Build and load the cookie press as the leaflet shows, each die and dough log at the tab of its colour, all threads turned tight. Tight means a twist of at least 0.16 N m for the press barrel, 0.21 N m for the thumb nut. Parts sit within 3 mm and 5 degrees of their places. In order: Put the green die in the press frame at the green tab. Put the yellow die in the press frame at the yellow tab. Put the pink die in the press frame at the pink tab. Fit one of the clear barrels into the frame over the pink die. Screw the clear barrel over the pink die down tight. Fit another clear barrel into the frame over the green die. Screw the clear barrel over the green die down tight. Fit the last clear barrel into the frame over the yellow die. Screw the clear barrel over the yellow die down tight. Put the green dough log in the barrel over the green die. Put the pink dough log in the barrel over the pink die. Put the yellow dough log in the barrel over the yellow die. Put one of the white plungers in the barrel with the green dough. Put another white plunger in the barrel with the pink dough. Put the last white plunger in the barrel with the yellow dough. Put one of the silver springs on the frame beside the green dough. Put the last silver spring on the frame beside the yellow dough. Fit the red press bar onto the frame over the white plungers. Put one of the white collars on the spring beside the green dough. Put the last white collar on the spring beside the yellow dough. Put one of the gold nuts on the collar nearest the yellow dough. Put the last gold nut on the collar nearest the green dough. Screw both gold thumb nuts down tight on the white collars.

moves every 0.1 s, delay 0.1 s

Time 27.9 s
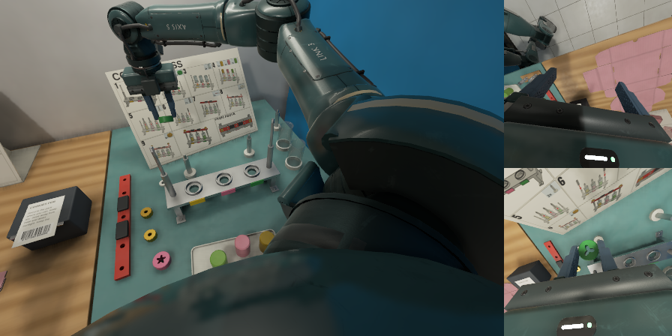C547 R436579372499600503597500526035e511522353 L368553225500600501401500515110e392519157 E448547

R488506489
hold
R500500500
hold
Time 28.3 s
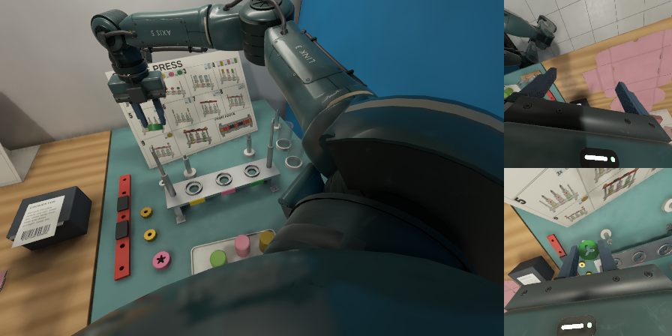C547 R431581368500600501597500526035e505523351 L368553225500600501401500515110e392519157 E448547

hold
B500503495
B500508485
B500513474
B499518464
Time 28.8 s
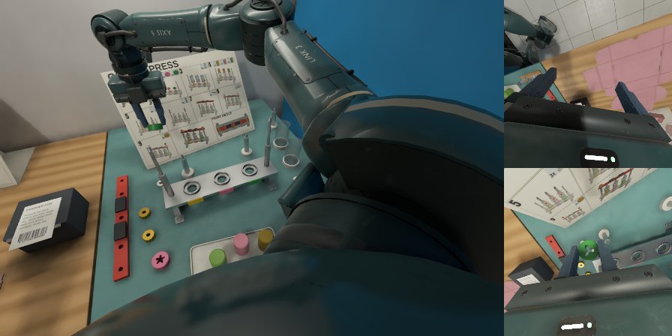C547 R431581368499600501597500526035e504523352 L368553225500600501401500515110e393519156 E448547

B499523456
B500527448
B500530441
B500533436
